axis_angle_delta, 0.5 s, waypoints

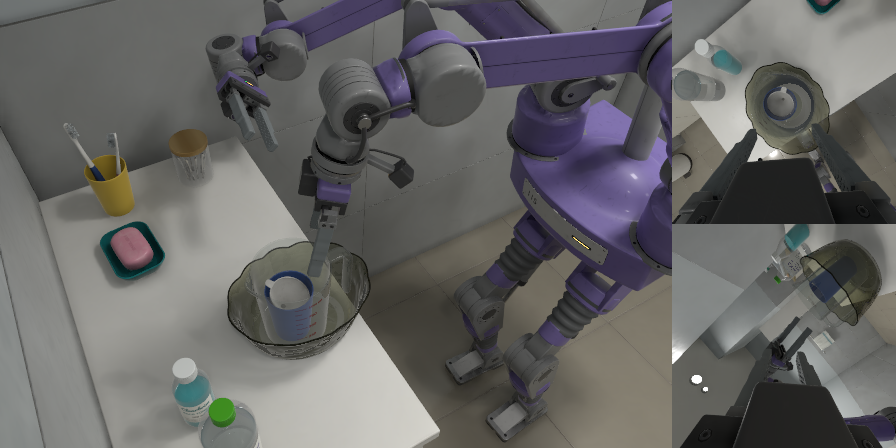R 587 -187 243, 18 98 2, -71 14 -69, 36. L 596 14 201, 20 -5 -98, -49 -87 -6, 80. Camera 831 492 827, -33 -59 -74, -87 49 0

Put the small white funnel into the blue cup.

right position: 0.0 0.0 0.0
left position: -6.7 3.6 4.3
